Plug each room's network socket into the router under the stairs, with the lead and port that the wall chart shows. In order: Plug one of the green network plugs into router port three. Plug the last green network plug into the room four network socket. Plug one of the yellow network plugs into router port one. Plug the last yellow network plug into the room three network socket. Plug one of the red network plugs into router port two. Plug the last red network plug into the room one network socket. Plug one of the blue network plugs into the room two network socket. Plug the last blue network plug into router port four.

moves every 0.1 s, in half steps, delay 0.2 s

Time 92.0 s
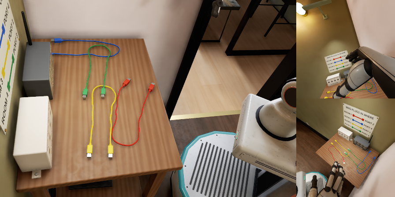C549 R552592435454541421414457527136t521485675i530648677m506649678r482650673l460647646e655550394

hold
B501502504
B502508514
B504516527
R499500496 B505523539
B507530551
B508536561
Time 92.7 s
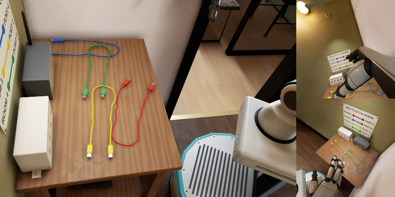C549 R545592421460541418412457521136t521484675i530648677m506649678r482650673l460647646e651550388

B508540568
B508542573
B509543574
B509543574
B508541571
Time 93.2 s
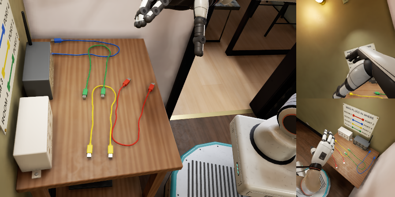C549 R529592368483541410410457497136t521484675i530648677m506649678r482650673l460647646e640550363

B507537565
B507532556
B506526546
B505520534
B503512521
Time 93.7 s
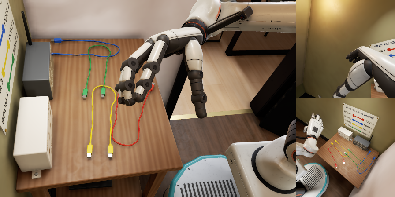C549 R526592322503541409412457478136t521484675i530648677m506649678r482650673l460647646e636550343

hold
hold
hold
hold
hold
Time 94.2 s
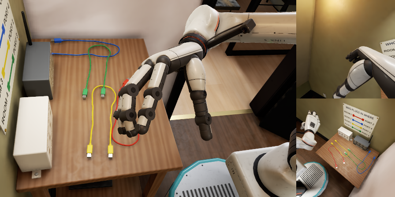C549 R527592312507541409414457474136t521484675i530648677m506649678r482650673l460647646e636550336

hold
Ri498500500m500488500r500497501
Ri496500500m500457491r500465500l501486506
Ri493500499m501425462r501423476l505444506
Ri494500499m503430441r503417439l510413476
Rm505459440r504447424l508428440
Rm504488467l505465438
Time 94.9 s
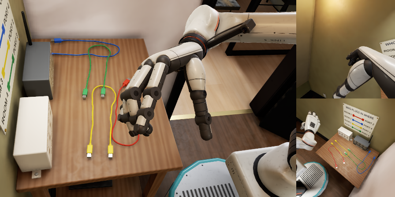C549 R527592312507541409414457474111t521485675i524648677m503586655r482590662l463609655e636550336

Ri499500500m500496490l501497462
Rm500500495r500501496l500501488
Rm499500496r500500498l501501496
R500500503t500503501i500490502l501500498
R495504507502500499500t500509501i500484502
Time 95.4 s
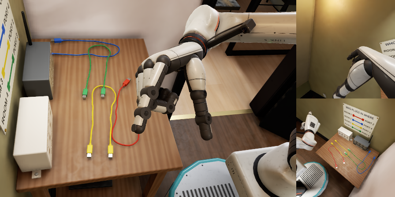C549 R527592312507541409414457474099t521484675i522648676m509561609r486557595l469555587e636550336

R490508513505502496500t500511501i500483501
R481514525509504495500t500511500i500487500
R473522537511506494500t500512500i500488500
R466530544514508492500t500513500i500487500
R463532550515510490500t500513500i500487500
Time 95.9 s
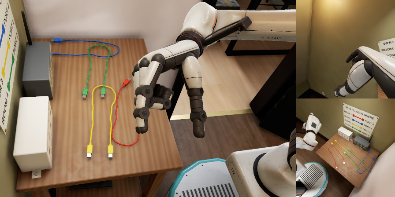C549 R525594315507544410412460473078t522496677i522629678m508562606r486557594l470555585e634550337

R464534554517510492500t500512500i500488492
R464534554517510492500t500512500i501488485
R464534554514510492500t500510498i502488480
R464534554515510493500t500510492i502490486
R464534554515510493500t500510484i501490494
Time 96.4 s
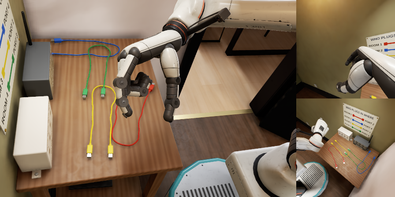C549 R515603329505555417407471476048t522515677i522607670m508562606r486557594l470555585e625551343

R467532554514510492500t500508484i500497499
R465534556512508493500t501507486i500496500
R464534554513508494500t502509493
R464536554512508496500t500501502i501497499l500500499
R465534553512508496500t500505501i501492497m500500497r500501497l500500497
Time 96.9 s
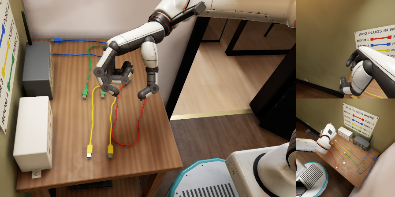C549 R505614344503564423404481480027t522530658i524596657m509562605r486557594l470555585e616554349

R465536553511508494500t500500498i500499500m501500500r500501500l500500499
R465536553511508494500t501502496m500500501r500500501
R465538553510508497500l500500501
R467538552510508497500t500502499i500500499
R468538550510508497500t501507498i501494498m500500497r500500498l501500498
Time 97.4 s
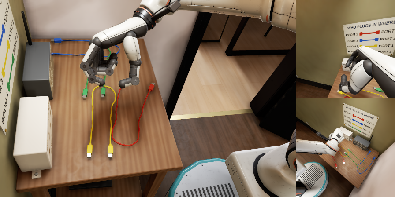C549 R494624360503571430402489485020t523536655i524592656m509562605r486557593l470555584e606559357

R468540550510508497500t501504500i500501500m500501500r499500500l501500500
R468542550509508495500i500502501m500500501r500500501
R468542550509508495500t500499501m500500502r500500501
R470544549510506497500l500500501
R470546549510506497500
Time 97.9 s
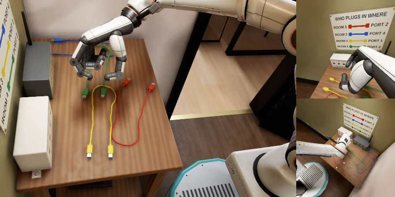C549 R485636375502577436401495490016t524540654i525593656m509562605r486557593l470555584e597566365

R472546548509506498500
R473546547509506498500
R473548547509508498500
R475550545510508497500
R480550539509506498500
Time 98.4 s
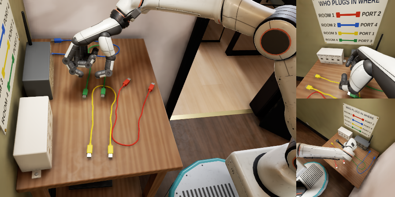C549 R477649389503581442400500495017t524540655i525594657m509562606r486557594l470555585e589575372

R485548530507504499500
R490548520506504501500
R496544508
R500538503
R502532499
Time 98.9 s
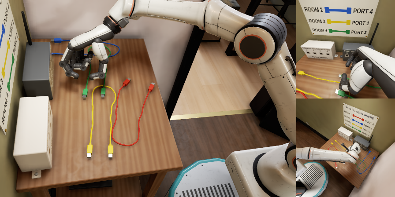C549 R471664399503585447400503499017t524540655i525594657m509562606r486557594l470555585e583584378

R502522499
R503514498
hold
hold
R502496499502500499500
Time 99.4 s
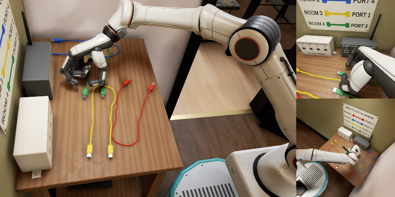C549 R471672400502585447400502500017t524540655i525594657m509562606r486557594l470555585e581587379

hold
hold
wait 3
R503494498
hold
hold
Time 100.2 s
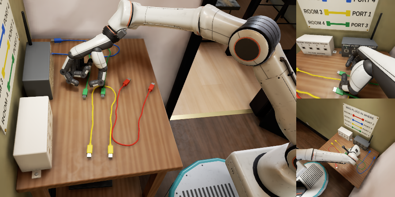C549 R471673400503585448400503500017t524540655i525594657m509562606r486557594l470555585e581587379

hold
R508510497
R513522494
R512518496
hold
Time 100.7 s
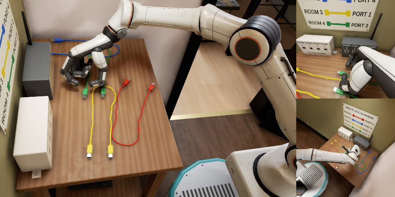C549 R471673399503585448400503500017t524540655i525594657m509562606r486557594l470555585e581586378

hold
R502506499t500503500i500497500
R502514499t500505500i500495500
R502514499t500505500i500495500
R502506499i500495500
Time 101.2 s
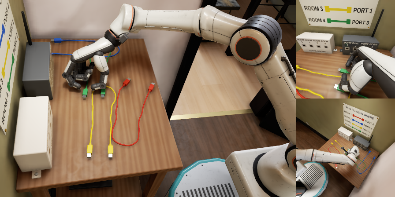C549 R473676399502585448400503500016t524540655i525593657m509562606r486557594l470555585e581586379

Ri501495500
Rt500502500i501495500
Rt499503500i500495500
Rt499504500i500495500
Rt499504500i500495500
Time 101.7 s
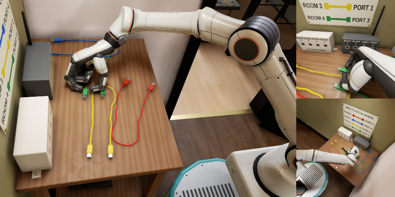C549 R473678399503585448400503500007t525545655i526585657m509561605r486557594l470555585e581587379

R503502498500498503500t499504500i501494500
Rt499504500i501494500
R502502499t499502498i500497498
Rt500508495i502492494m500500497r500501497l501501497
Rt501514493i503487491m500499495r500500496l501501496
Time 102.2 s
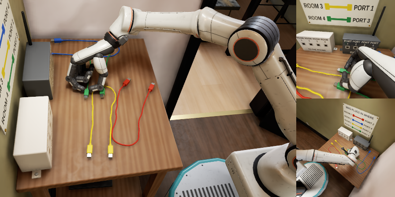C549 R473678399503585448400503499001t525548656i526580658m509561605r486557594l470555585e581587379

Rt501516492i503485491r500500496
Rt501517493m500500495r500500496l501501496
Ri502484491m500500495r500500496
Rr500500496l501501497
Rm500500496r500501496l500501497
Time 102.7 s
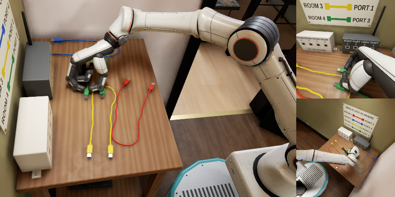C549 R473678399503585448400503499000t526548654i526579657m509561600r486557589l470557580e581588379

Rm500500496r500501496l500501497
R502500499500502500500
R502494499500504500500m500501496r499501496l500501497
R500484500500508497500
R497470502501516494500t500515493i503485492r499501497l500501497
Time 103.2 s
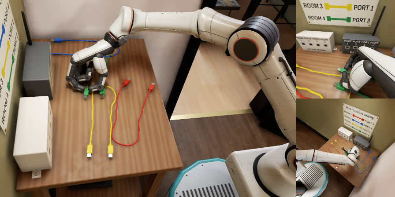C549 R473678399503585448400503500000t526549655i526580657m509561593r486558583l470558575e581587379

R495462507504524492500t500513494i502487493m500502498r500502498
R492462509507528489500t501514493i503486492l500500499
R489468511507532487500t501516493i503484491r500502499
R486478514507534487500t502517492i504483490
R484484518509534488500
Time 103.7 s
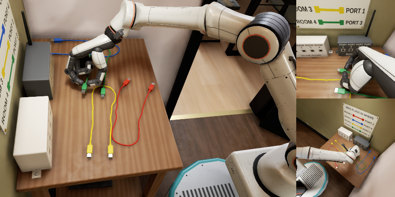C549 R471672401500586449402510517001t525549655i526580657m509564589r486560579l469559572e584581375

R484488518510536490500
R484488518511536494500i494485490
R485490520512536496500
R484490518510536497500t506516492
R485490517508536501500
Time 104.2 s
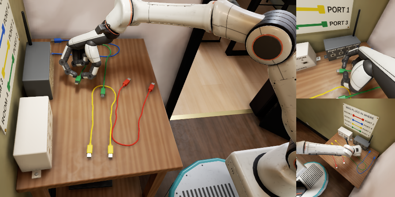C549 R466668406493589456415517549000t522550654i536577657m509564589r486561579l469559572e585576369

R485490517510536503500
R487490516508536504500t506516492
R485492517506536508500
R486494518505536509500
R486492518503536510500
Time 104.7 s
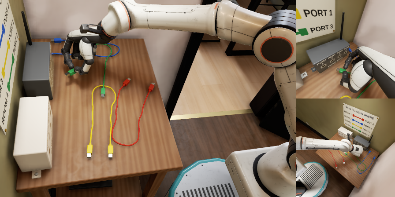C549 R460666412479592467436513576000t524550655i530579658m509564589r486561579l469559572e586573364

R486494514504536512500
R485498510503536513500
R485502504500532513500
R487508500500526510500
R489508499501518507500
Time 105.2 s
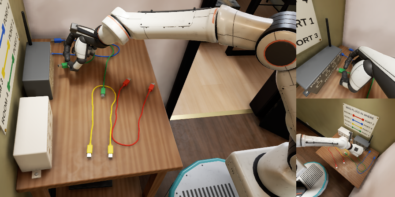C549 R454665418458589480467506594001t526550655i530579658m509564589r486561579l469559572e585573360

R492502496499512506500
R498498497t504513494i499487492
Rt502508496i498492495m500501499r499501499
hold
Ri500493496r500501500
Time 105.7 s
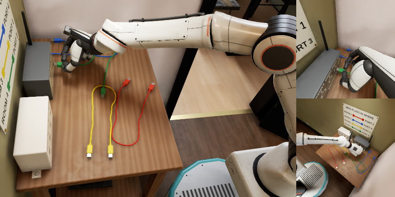C549 R452666418452586485479505598001t527549655i529579658m509564589r486561579l469559572e583573358

Rm500499501
hold
hold
hold
hold
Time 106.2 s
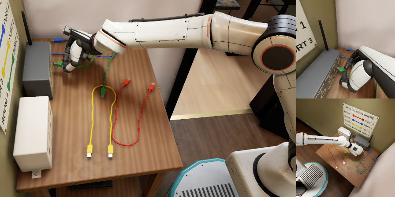C549 R452666418452586485479505598001t528549655i526579657m509564589r486562579l469559572e583573358

hold
hold
hold
R502496499506498498500t500508496
R502494499509496495500
R500494497511494494500t500509496
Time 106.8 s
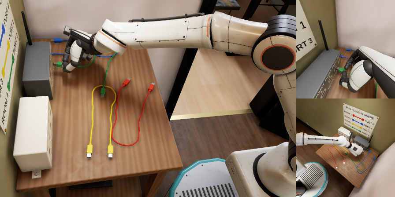C549 R452666418452586485479505598001t528549655i526579657m509564589r486562579l469559572e583573358

R499496498511494494500t499508496
R498496497511494494500t500509496i502492495
R500496497511492494500t500508497i502493496
R500496497511492494500
R500496497511494494500t500508496
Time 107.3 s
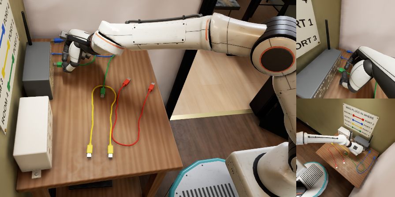C549 R451666418458590491473497596001t527549655i526579657m509564589r486562579l469559572e582574357

R498498497
R495498497
R493498498
R493496498
R493496498
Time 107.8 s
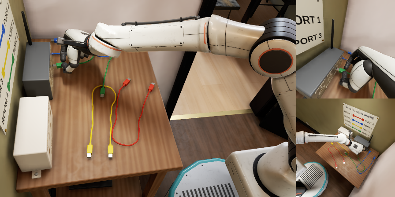C549 R451666418461592495469492595001t526549655i527579657m509564589r486562579l469559572e581575357

R491498495t502509496i501491495
R489500493t503511495i501489494
R491500495t503512494i502487493
R491496495t503514493i503486492
R489496493501498502500t503516493i503484491
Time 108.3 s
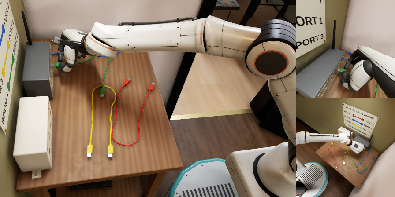C549 R448666417461592495469492595001t525549655i526580657m509564589r486562579l469559572e579576357

R491496495t503516492i502483490
R491496495
hold
hold
hold
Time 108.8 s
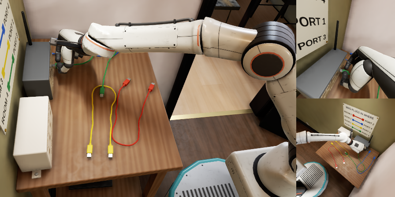C549 R446666417461592495469492595001t524549655i526580658m509564589r486562579l469559572e578577357

hold
R507498499
R514498502
R518498504t503515493i503485492
R518496504t501510495i502490494m500501499r499500499
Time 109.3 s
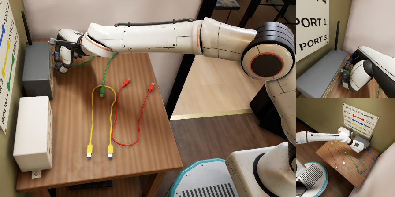C549 R446666416461592495468492595001t526549655i526580657m509564589r486562579l469559572e578577357

R520498502t497506498i501494498
R518498504t498505499i501496499
R519498505t497498503i499502503m500497517r500496515l502496513
Rt498502502i499501502
Rt498503501
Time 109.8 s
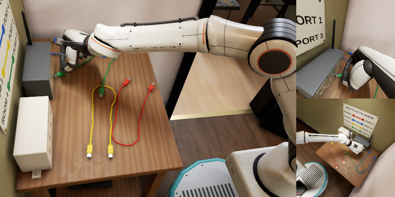C549 R451666418461592495469492595000t526556653i527573655m509565588r485561579l468559572e582574357

Rt499505500i500499500l500500503
R502494499t500499499i500499499
R502488499t500494500i500505499
R502484499t500486502i499513500
R502482499t500485501i498517500
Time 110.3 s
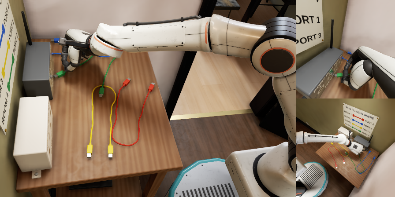C549 R451666418461592495469492595000t524556655i526575657m509561605r485557594l470555585e582574357

R502482499t500489500i498513500
R503480500
R503482500
Rt500499499
hold
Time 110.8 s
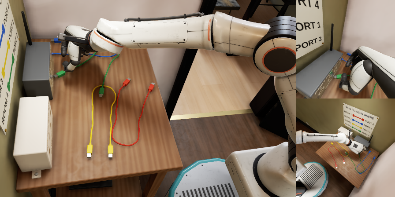C549 R451662418461592495469492595015t524541655i524593657m509562605r485557594l469555585e583573356

hold
hold
hold
R502498499500496497500
R502498499501494494500
R501498502500488490500
